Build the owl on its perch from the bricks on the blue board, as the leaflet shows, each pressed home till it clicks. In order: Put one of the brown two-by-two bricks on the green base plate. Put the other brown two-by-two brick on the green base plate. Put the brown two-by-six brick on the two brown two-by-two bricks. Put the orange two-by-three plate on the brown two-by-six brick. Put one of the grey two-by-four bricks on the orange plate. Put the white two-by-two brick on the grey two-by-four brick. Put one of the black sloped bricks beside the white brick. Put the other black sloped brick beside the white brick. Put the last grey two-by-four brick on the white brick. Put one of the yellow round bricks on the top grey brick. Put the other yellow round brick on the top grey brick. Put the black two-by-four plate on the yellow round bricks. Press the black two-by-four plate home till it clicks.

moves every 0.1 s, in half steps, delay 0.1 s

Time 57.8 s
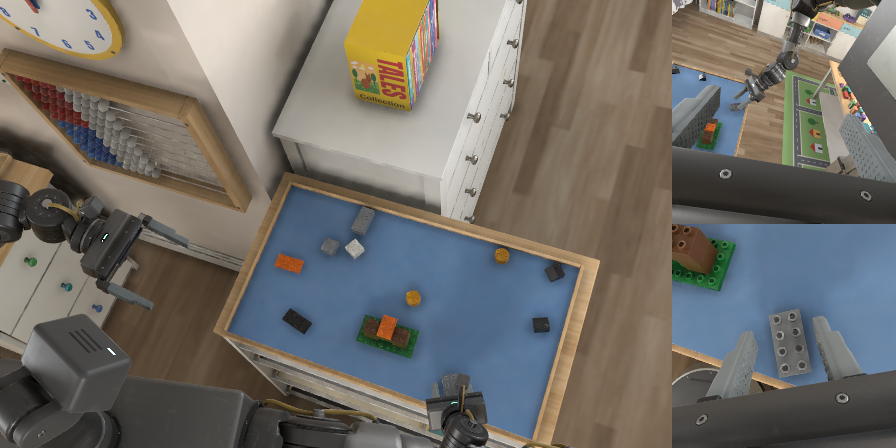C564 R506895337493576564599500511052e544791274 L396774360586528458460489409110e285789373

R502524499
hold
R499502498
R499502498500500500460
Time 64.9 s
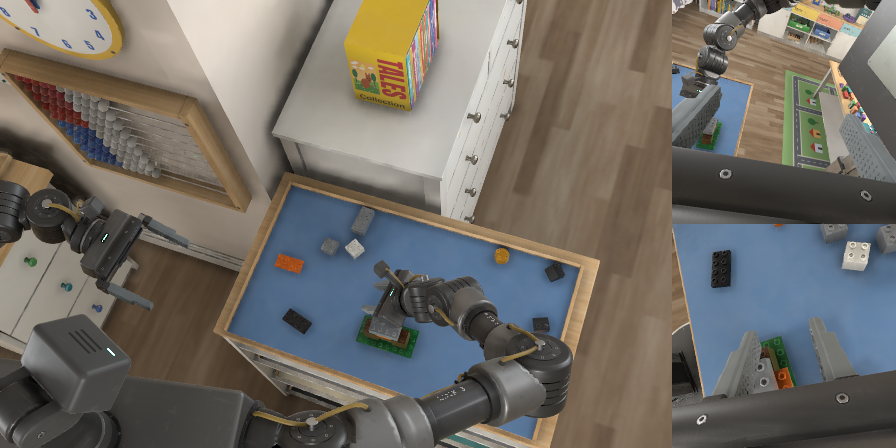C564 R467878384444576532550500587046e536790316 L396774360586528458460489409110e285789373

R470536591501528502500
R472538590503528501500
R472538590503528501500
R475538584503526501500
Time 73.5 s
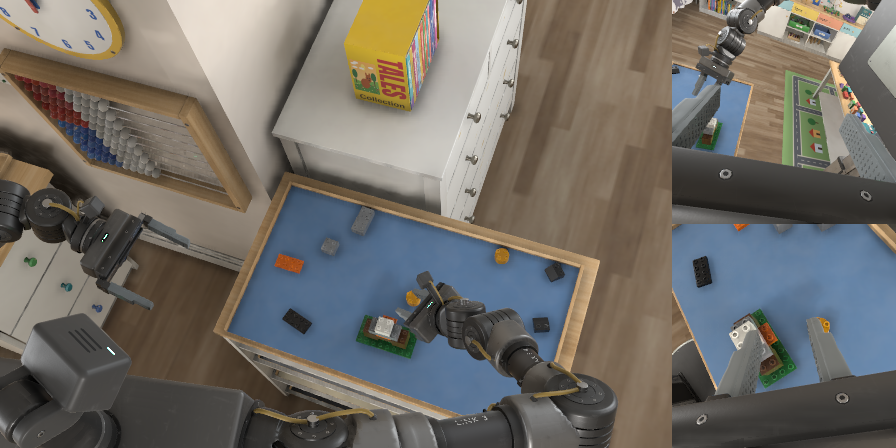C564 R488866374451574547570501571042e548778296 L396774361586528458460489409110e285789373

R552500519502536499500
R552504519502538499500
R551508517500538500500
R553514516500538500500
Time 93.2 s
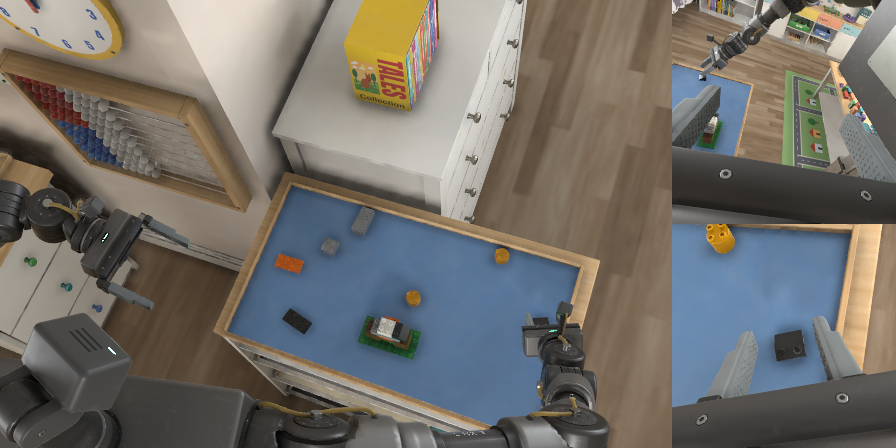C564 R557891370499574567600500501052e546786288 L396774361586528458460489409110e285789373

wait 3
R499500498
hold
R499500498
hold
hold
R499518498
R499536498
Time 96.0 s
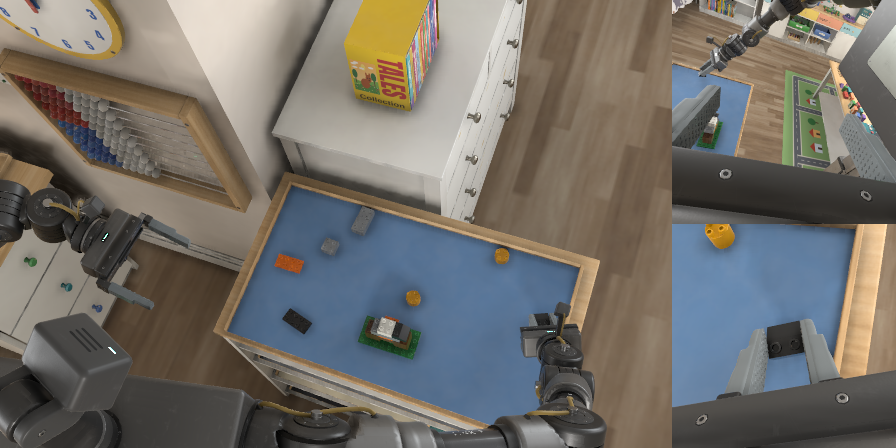C564 R555888370498574567600500503031e548781286 L396774361586528458460489409110e285789373

R460402500500486500500
R453404499501482502500
R444408499501478502500
R428424500501472502500
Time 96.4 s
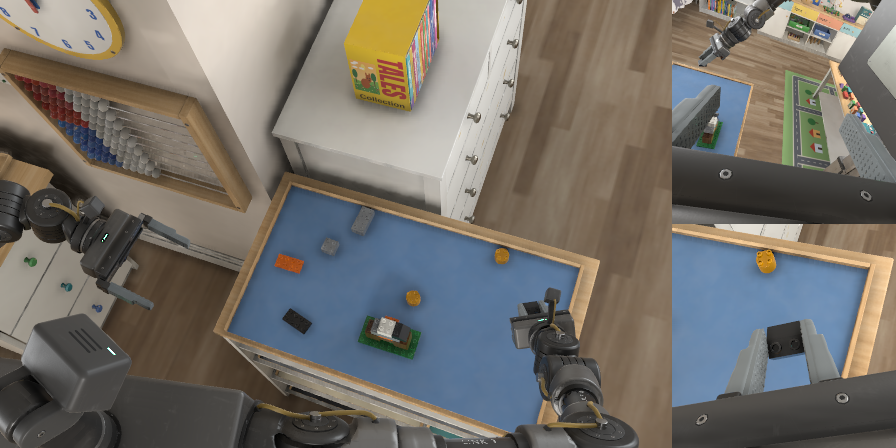C564 R546867370491574566599500514031e553766279 L396774361586528458460489409110e285789373

R412442499500466500500
R404462501500464500500
R403480499499464503500
R401494498499462503500
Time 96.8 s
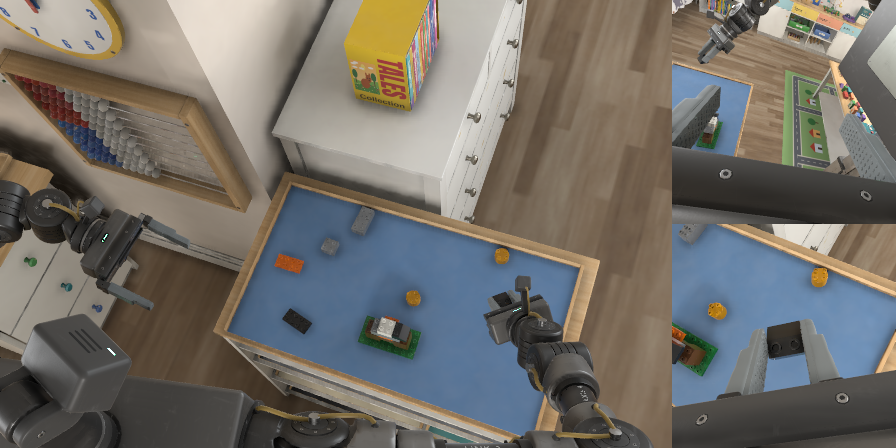C564 R531856371478574563594499533031e553762278 L396774360586528458460489409110e285789373

R403498497500462500500
R403502497500462500500
R403502497500464500500e493526548
R401502498500464500500
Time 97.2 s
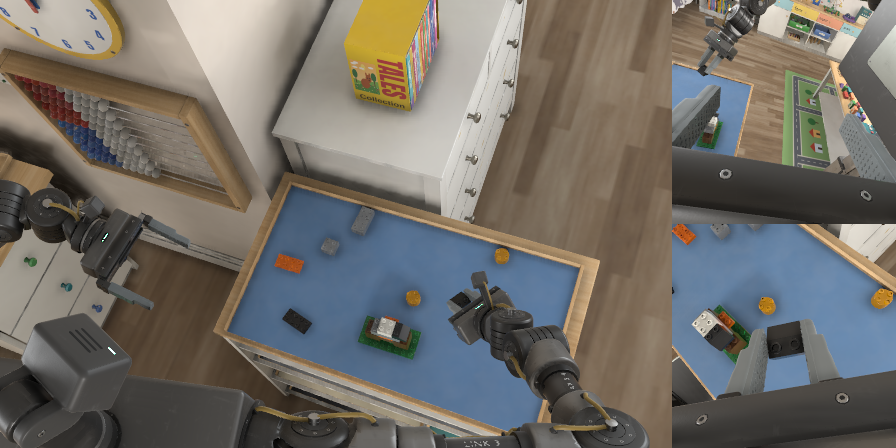C564 R508856371460574553580500560031e552767284 L396774361586528458460489409110e285789373

R404504497500462500500
R403512495498462501500
R404520497498464501500
R409536497500466500500
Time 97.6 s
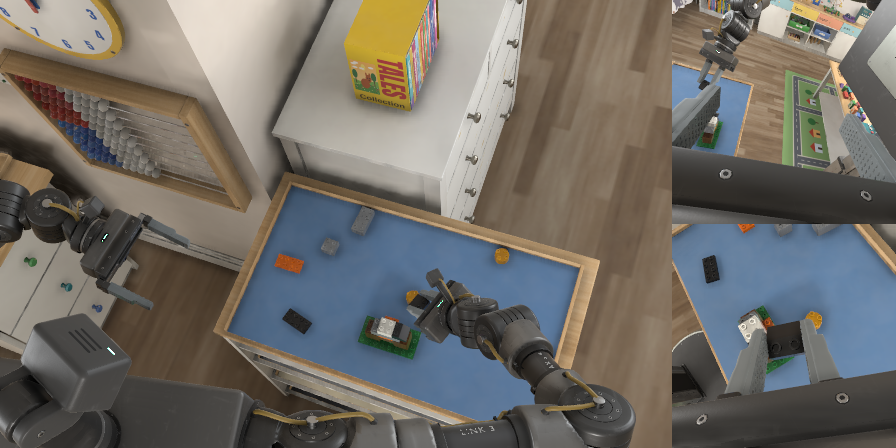C564 R487857370447575541561500579031e550773295 L396774361586528458460489409110e285789373

R413554497501466502500
R426572495501472502500
R439580495500476500500
R457570495499484498500
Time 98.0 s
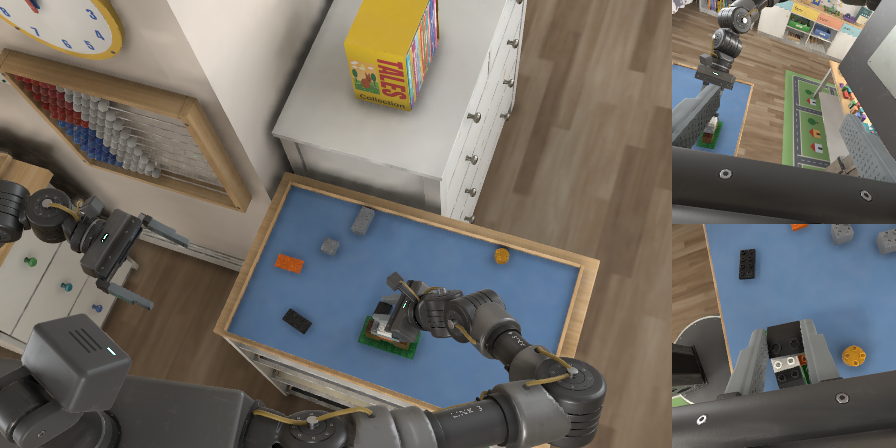C564 R472867370439574529543500590031e545782304 L396774361586528458460489409110e285789373

R469552496500488500500
R485530496
R496510497
hold
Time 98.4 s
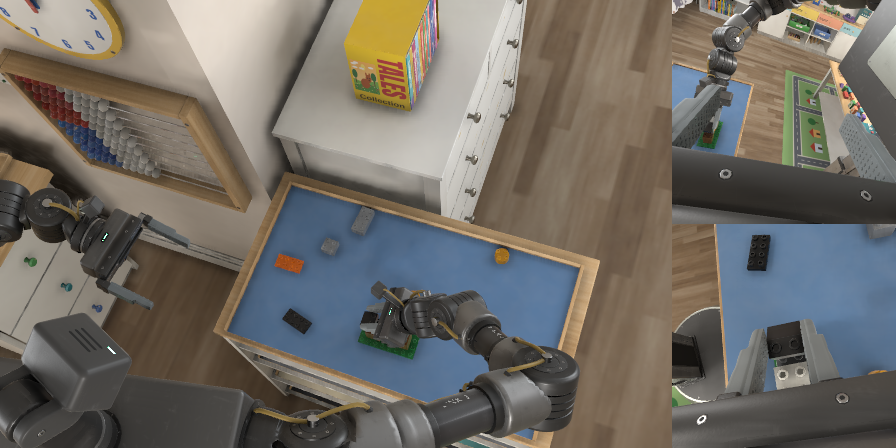C564 R465878370437574523535500594031e539790310 L396774361586528458460489409110e285789373

hold
hold
hold
R504504496500498500500
R508508494
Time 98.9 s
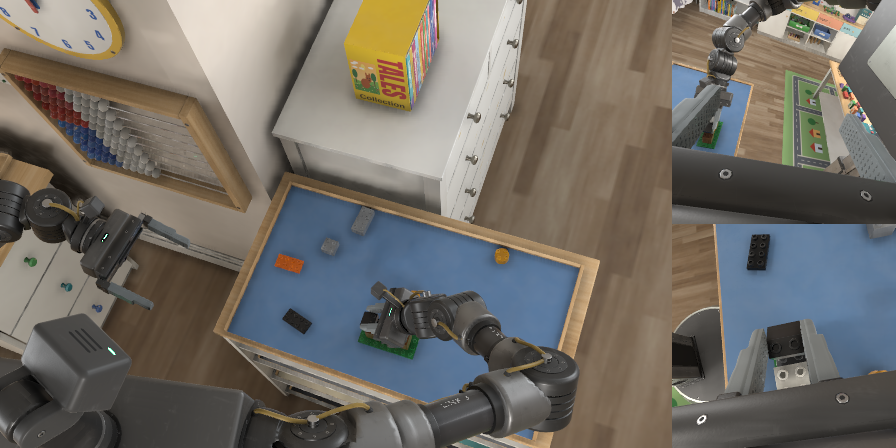C564 R465878370437574523535500594031e539790310 L396774361586528458460489409110e285789373

R508510494
R506510495
R503510496
R501510497
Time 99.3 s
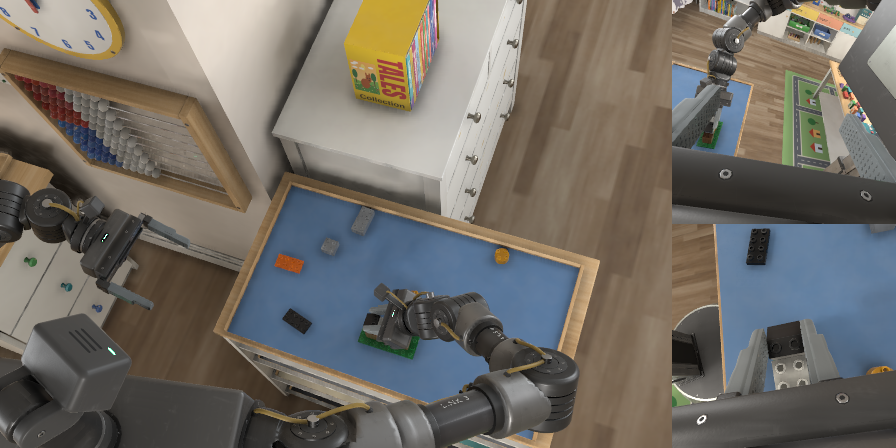C564 R466880369437574523534500594031e539790309 L396774361586528458460489409110e285789373

R499508498
R501508497
R501510497
R501512497
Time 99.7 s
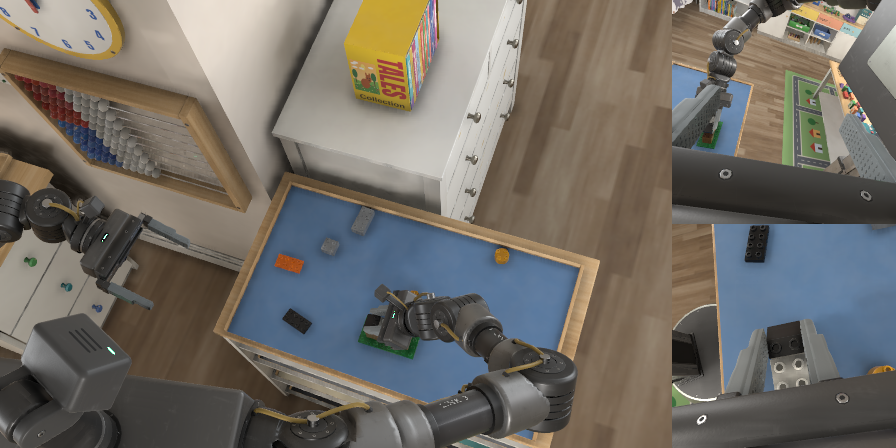C564 R466881369437574523534500594031e538791310 L396774361586528458460489409110e285789373

R501514497499500498500
R501514497
R503512496
R503512496499500498500
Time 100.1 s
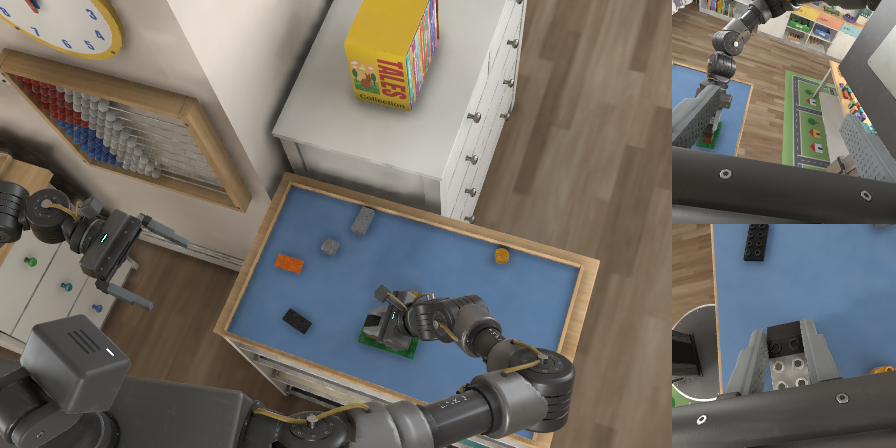C564 R466882369437574523534500594031e538792310 L395774360586528458460489409110e285789373

hold
hold
R503508496
R503502496500500500515
hold
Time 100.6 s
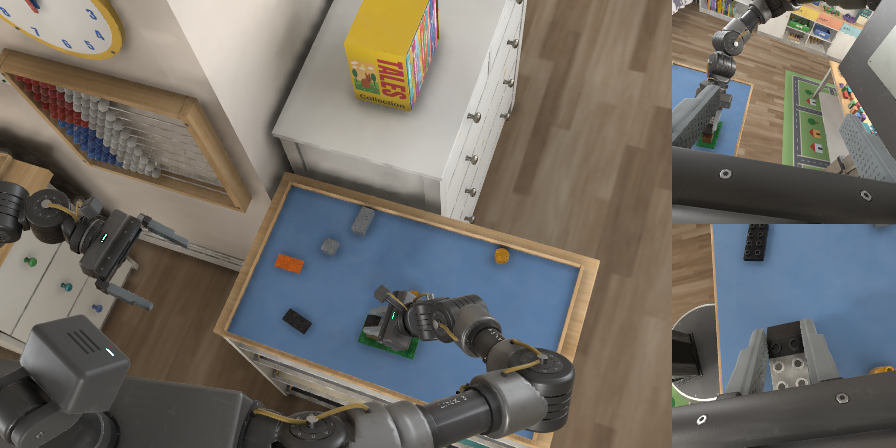C564 R466882369437574523534500594031e538792310 L395774360586528458460489409110e285789373

hold
hold
R498500496
hold
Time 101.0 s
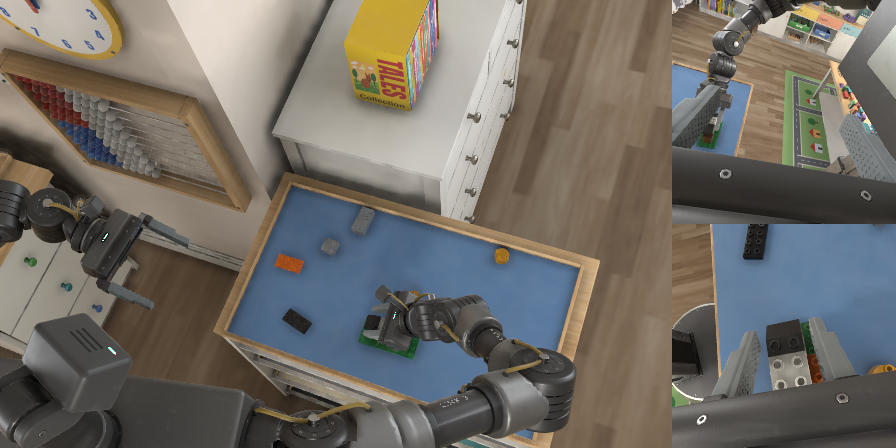C564 R466882369437574523534500594046e538792310 L396774361586528458460489409110e285789373

hold
hold
hold
R501478502500502500506
R498454510500508500500
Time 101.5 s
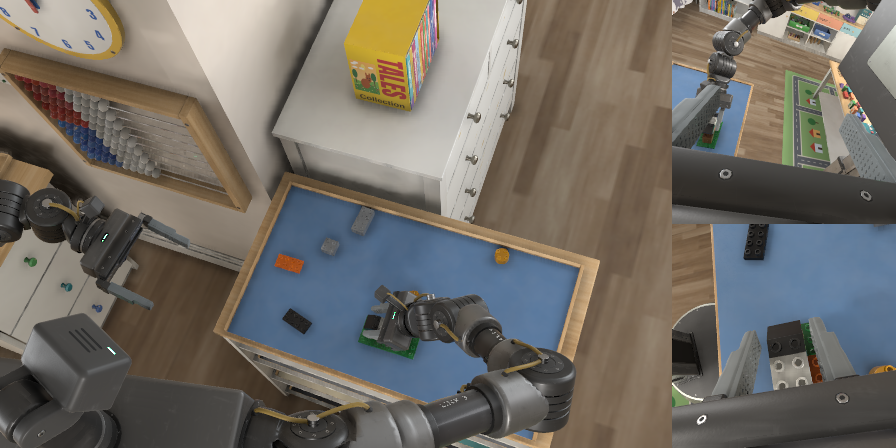C564 R466882369437574523534500594046e538792310 L396774361586528458460489409110e285789373

R496452529502520499500
R494466546500530500500
R494480555501538502500
R496488558501540502500e486512521
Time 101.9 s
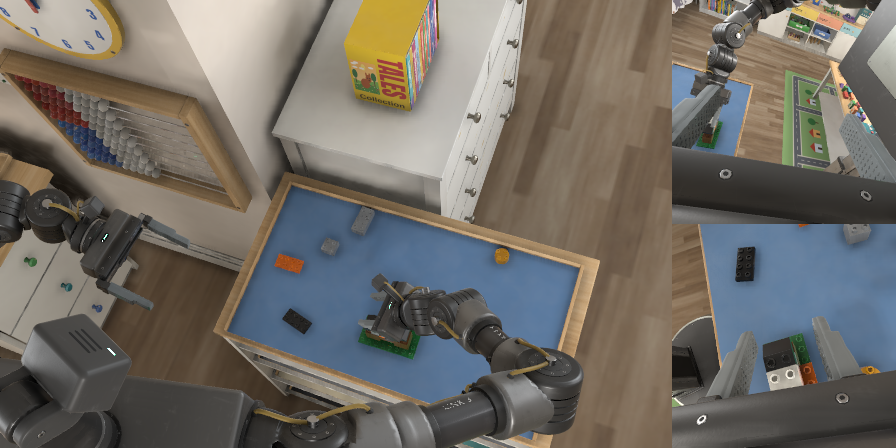C564 R466873375441574531546500589052e540789309 L396774360586528458460489409110e285789373

R495498556500540500500
R496504558502538499500
R497510555502538499500
R497514555503540501500
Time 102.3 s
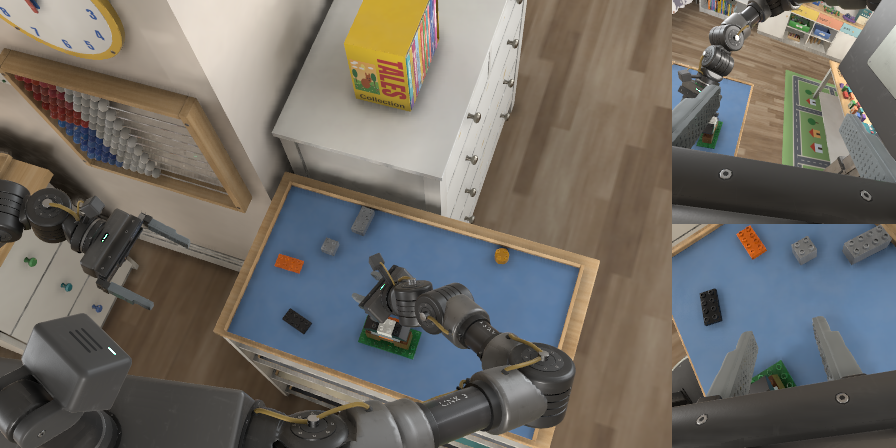C564 R465872389453574548571500570052e536794313 L396774361586528458460489409110e285789373

R496518554503540501500
R498520555502540499500
R497522553500540500500
R496524554500540500500
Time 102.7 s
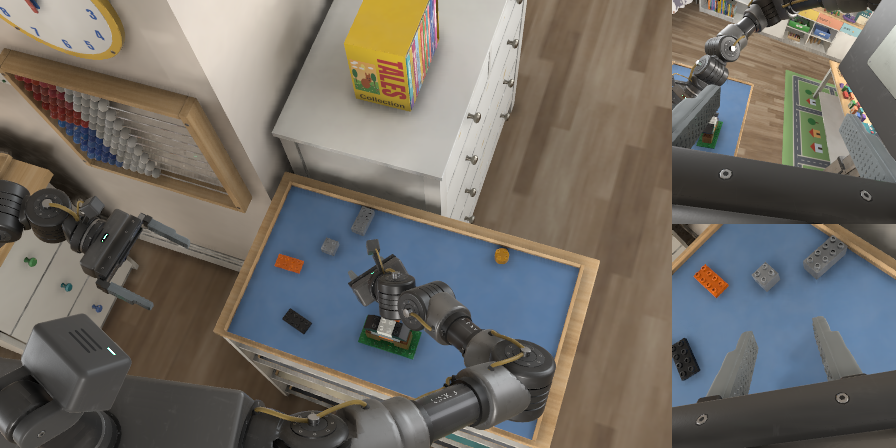C564 R464875400466573559587500550052e530799316 L396774360586528458460489409110e285789373

R498524555502540499500
R497524553502538499500
R499522552502538499500
R498522550502540499500
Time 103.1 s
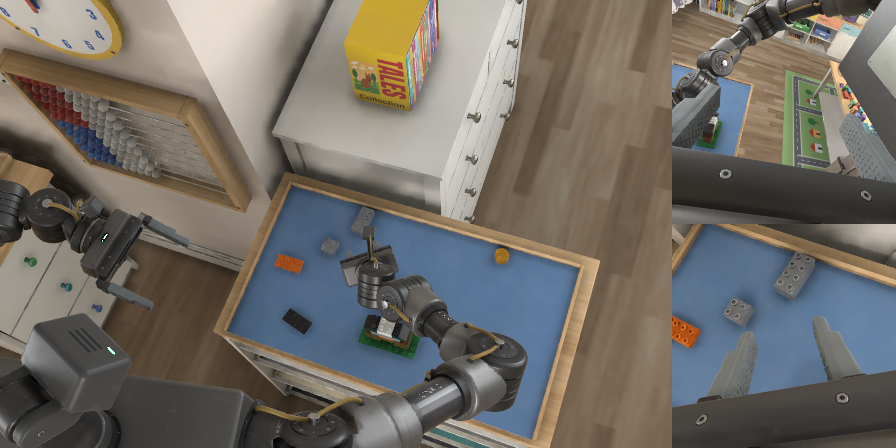C564 R463881413486573567598501520052e518809323 L396774361586528458460489409110e285789373

R498522550501540497500
R497522551499540498500
R497522551500538500500
R497522551502538499500
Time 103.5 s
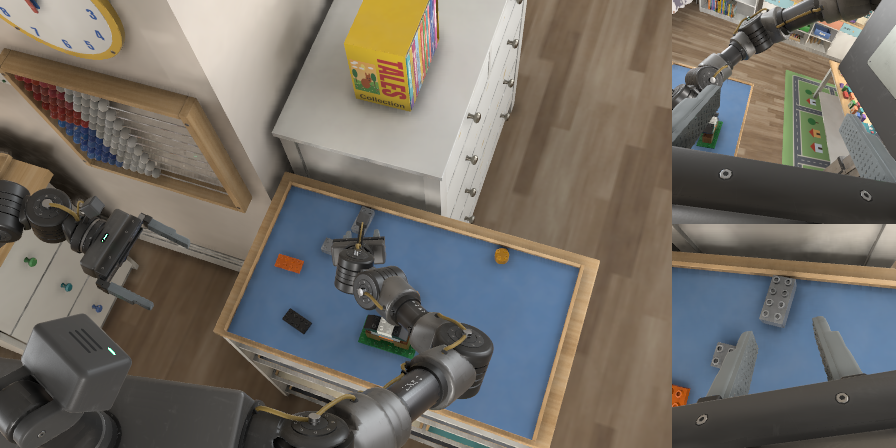C564 R463885423503573568600500495052e507813329 L396774361586529458460489409110e285789373

R498520550502538499500
R500520549502538499500
R499520543502536499500
R498516532501528497500
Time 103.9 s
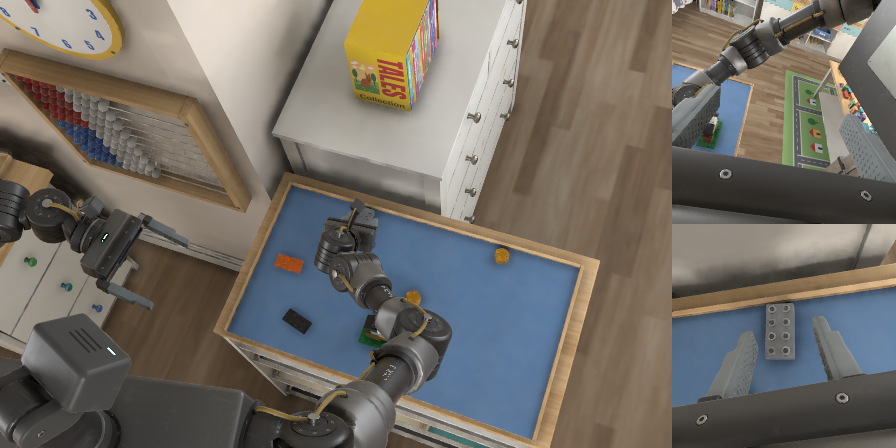C564 R463889434522573565595500468052e490816337 L396774361586529458460489409110e285789373

R499506516499516498500
R500500504
hold
hold
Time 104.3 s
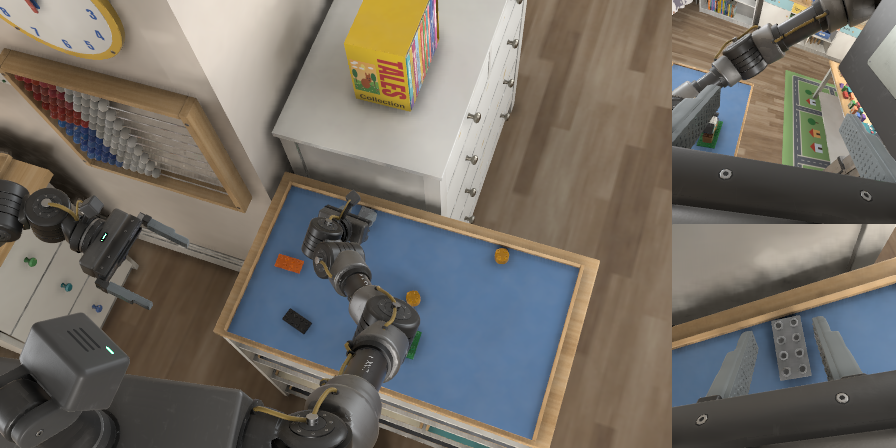C564 R462891439531573561589499455052e479816342 L395774361586528458460489409110e285789373

hold
hold
R500498496
R502498495
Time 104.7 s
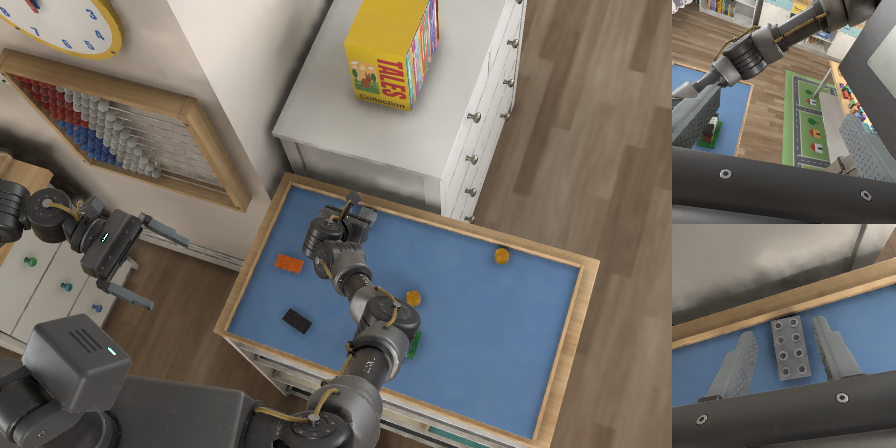C564 R462891439531573561590500456052e479816342 L396774361586528458460489409110e285789373

hold
hold
hold
hold
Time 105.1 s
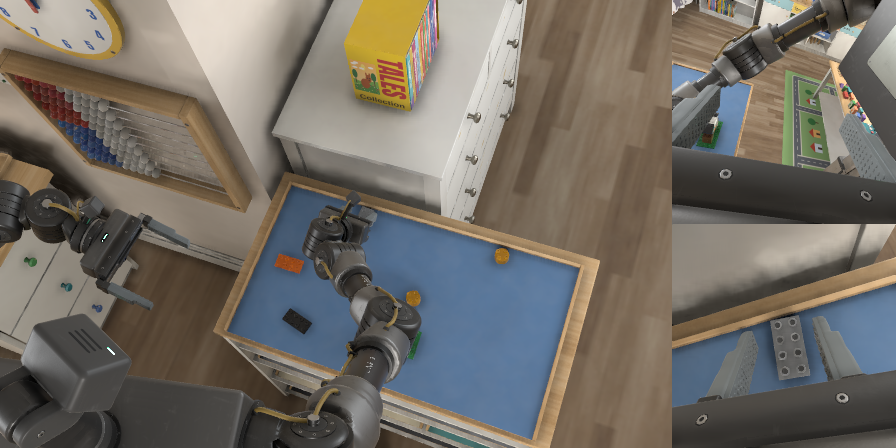C564 R462891439531573561590500456052e480816342 L396774361586528458460489409110e285789373

R500516496
R500532496503502501500
R500540496
R500534496
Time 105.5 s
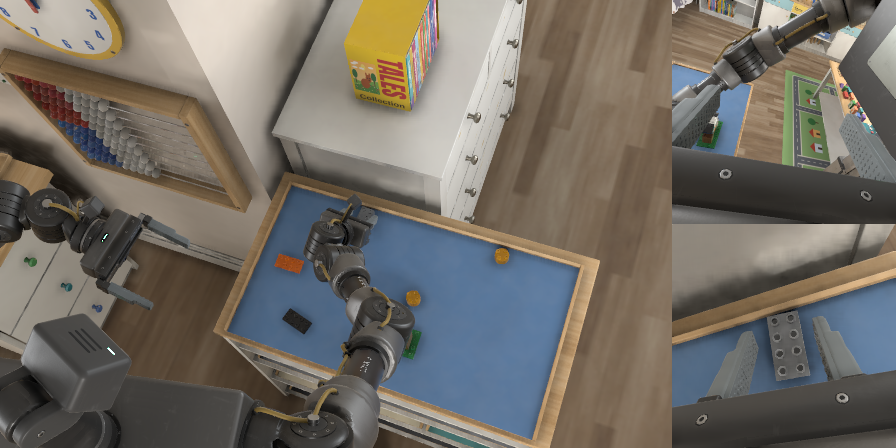C564 R462896438531573561589500455052e477817342 L396774361586528458460489409110e285789373

R502520495
hold
hold
R500498496500500500460
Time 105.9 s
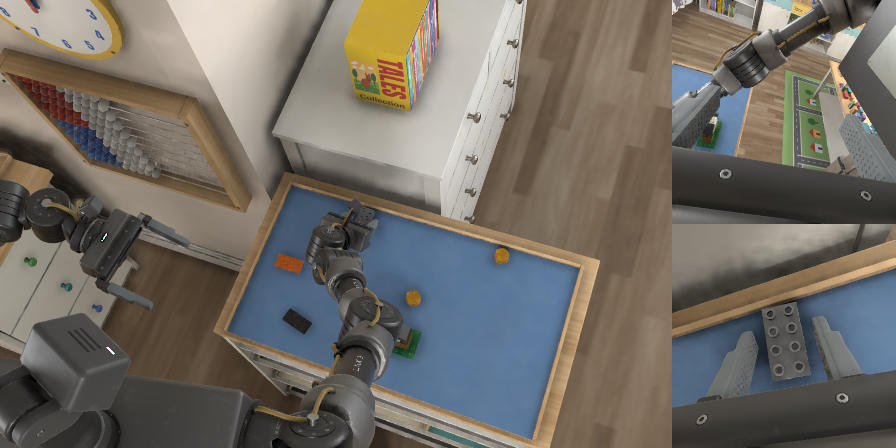C564 R462900438531572562589500455052e472817343 L396774361586528458460489409110e285789373

R500498496500500500460
R501498497500500500460
hold
hold
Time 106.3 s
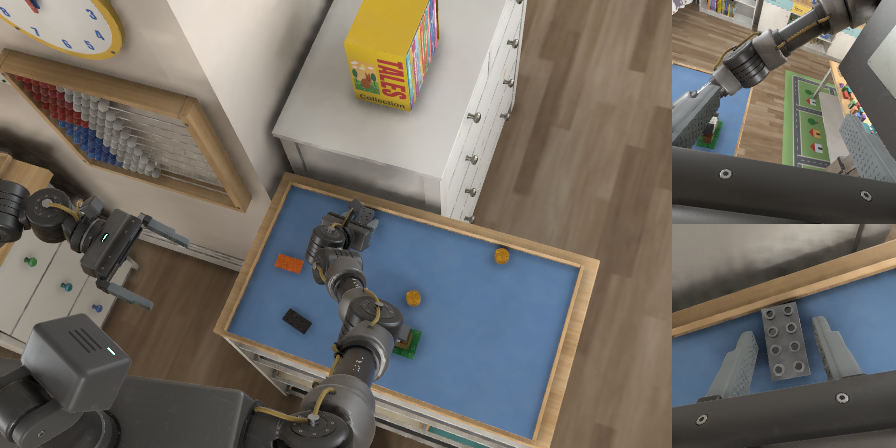C564 R462900439531573561589500455052e472817343 L396774361586528458460489409110e285789373

hold
R500498496500500500460
R500498496500500500468
hold
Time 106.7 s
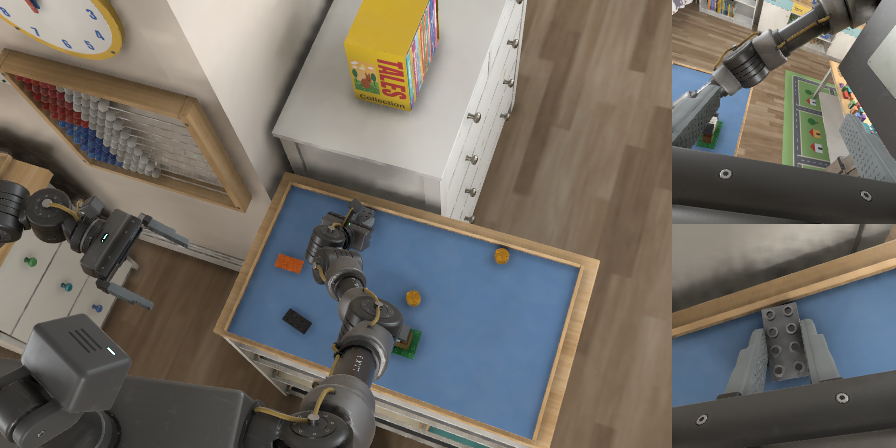C564 R462900438531573561589500455031e472817343 L396774361586528458460489409110e285789373

hold
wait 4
R502476495
R503454492500496500500
R508446476500484500500
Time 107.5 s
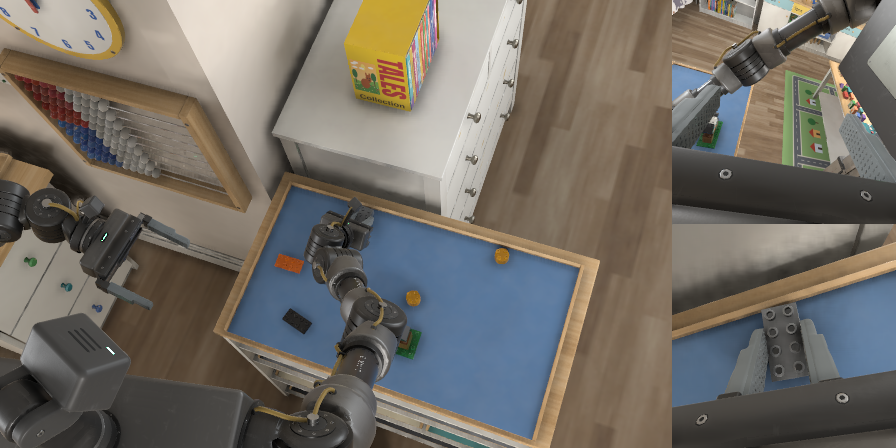C564 R462897438531573561589500455031e474817343 L395774361586528458460489409110e285789373

R514452457502472499500
R518464446502464499500
R517472445501462502500
R516478443499462503500
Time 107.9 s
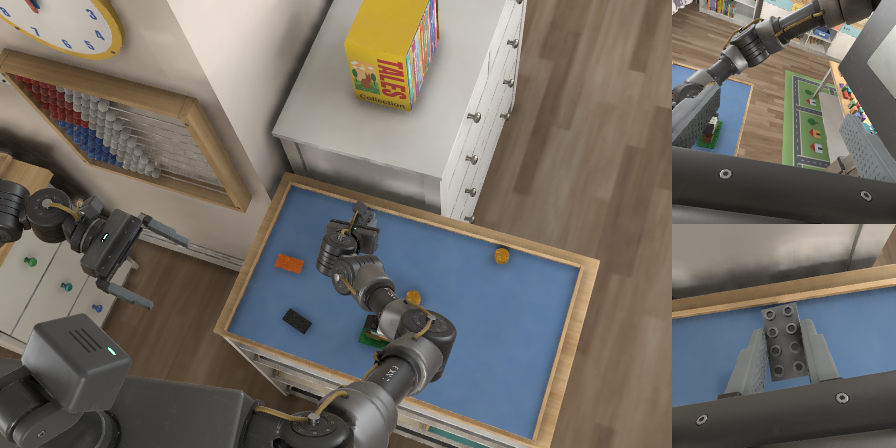C564 R465887429516572567597500477031e499815333 L396774360586528458460489409110e285789373

R515480441500462500500
R513480442500462500500
R515478441500462500500
R516478443500462500500
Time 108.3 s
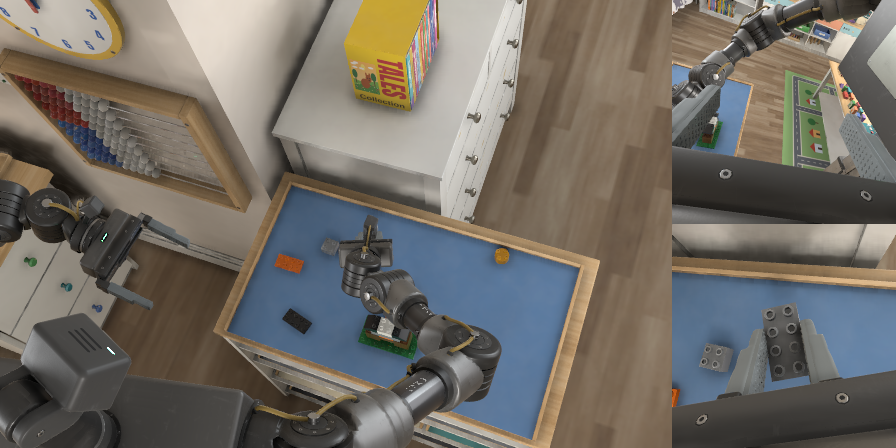C564 R468882417498572569600500503031e516810324 L396774361586528458460489409110e285789373

R517480440500460500500
R516480443499462503500
R515478441499462503500
R514478439500462500500
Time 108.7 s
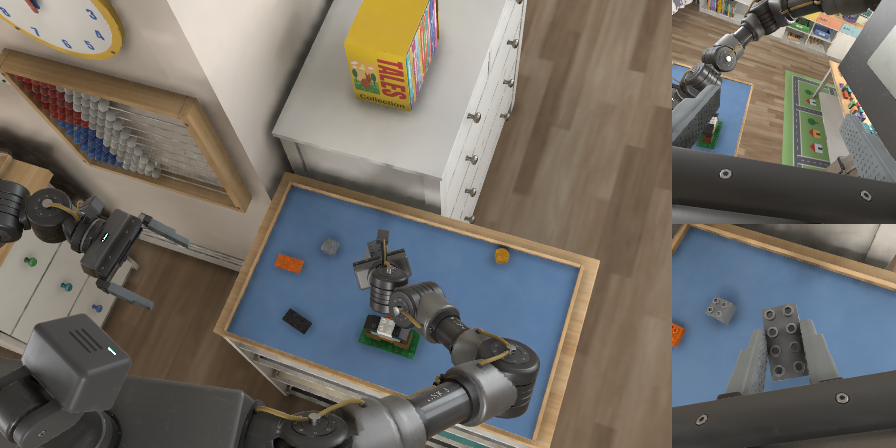C564 R472877405479572566595500530031e529801316 L396774361586528458460489409110e285789373

R516478438500460500500
R516480438500462500500
R516480438501462502500
R518482437501462502500
